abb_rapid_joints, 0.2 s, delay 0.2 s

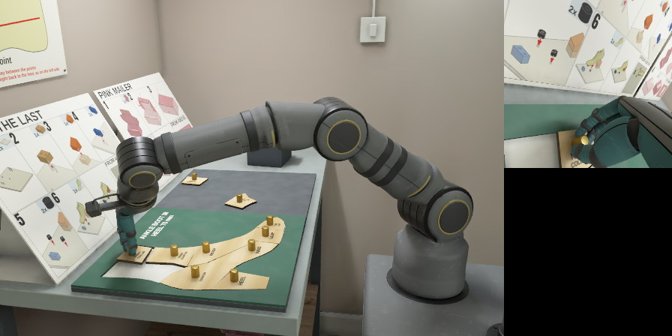R joints -31 44 -8 58 -32 72 84, 595 162 853, -1 0 -100, 64 -77 -1, 7, tips 13 29 105, 20 49 105, 5 48 105. Torso joints 386. Base. Camera 179 843 1244, 25 -92 -31, -97 -25 -3
MoveAbsJ [-31.2,43.9,-7.8,58.3,-31.8,71.6,84.3], vmax, fine, tool0;
g_MoveTo 6.7;
Set_thumb [13.1,29.1,104.5];
Set_index [20.3,49.0,105.2];
Set_middle [5.5,47.8,105.0];
Set_torso [386.2];
Set_base [0.0,0.0,0.0];

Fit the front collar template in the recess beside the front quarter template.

MoveAbsJ [-30.5,42.7,-8.0,60.7,-31.9,69.9,84.2], vmax, fine, tool0;
g_MoveTo 0.0;
Set_thumb [13.5,36.7,102.3];
Set_index [19.6,44.9,104.0];
Set_middle [5.2,45.0,103.9];
Set_base [0.1,0.0,0.0];
